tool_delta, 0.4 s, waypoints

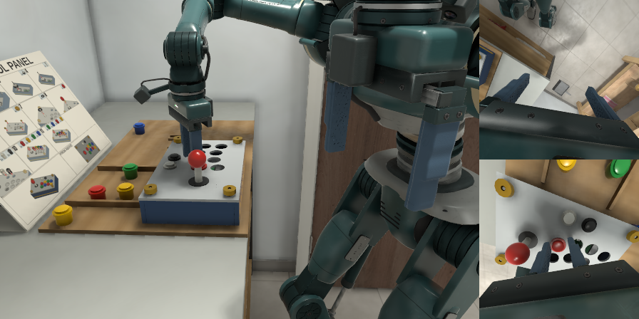R -101 305 685, 0 100 1, -49 -1 87, 34. L 119 145 303, 0 100 0, 32 0 -95, 110. Base. Camera 401, -1 42 91, 100 1 0

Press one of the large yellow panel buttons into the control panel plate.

R612538509500500477500 L500500500
